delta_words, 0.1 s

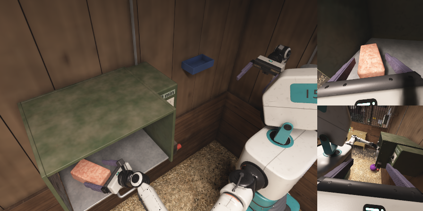R 448 571 833, -72 35 -60, -65 -4 76, 128. L -291 855 523, -84 40 38, 41 1 91, 117. Camera 917, 0 65 76, 100 0 0

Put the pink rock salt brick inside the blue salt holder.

R right 0 tipaway 0 L left 20 down 23 away 8 ccw 1
